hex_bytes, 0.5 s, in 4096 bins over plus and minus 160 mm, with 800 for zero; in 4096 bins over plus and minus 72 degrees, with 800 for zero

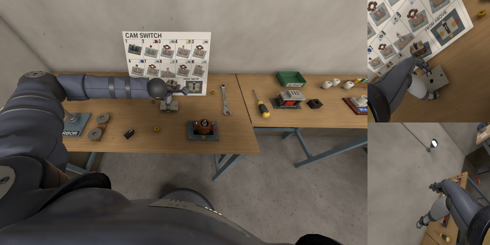R 505 66 121, -20 4 98, 98 0 20, 96, tips 15 -12 123, 21 106 124, 4 106 125, -13 107 122, -28 104 102. L -77 510 461, 0 100 0, -2 0 -100, 70, tips 15 -4 125, 24 -89 125, 6 -89 125, -10 -40 67, -21 -39 59. Head 14 56. Camera 1394, 0 83 56, 100 0 0

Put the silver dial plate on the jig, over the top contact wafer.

8008008008008008000008008008008008008008008008008008008008008008007FF8018398008008008CD8007937F47FC8457FB8058487F48058017D680A8007DA800800
